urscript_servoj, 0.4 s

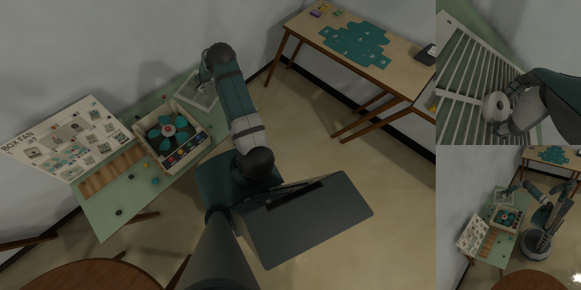R joints 2 66 78 -3 -17, 738 -24 761, 4 -18 -98, 98 19 1, 60, tips 15 9 124, 24 85 125, 6 84 125. Torso joints 647. Base. Camera -8 152 1573, 34 -13 -93, -37 -93 0
servoj([0.0428, 1.1527, 1.3689, -0.0542, -0.2967])
rq_move(95)
set_thumb([0.015, 0.009, 0.124])
set_index([0.024, 0.085, 0.125])
set_middle([0.006, 0.084, 0.125])
set_torso([0.647])
set_base([0.000, 0.000, 0.0000])

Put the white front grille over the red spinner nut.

servoj([0.0579, 1.1586, 1.3484, -0.0118, -0.0445])
rq_move(97)
set_thumb([0.015, 0.010, 0.124])
set_base([0.000, 0.000, -0.0001])
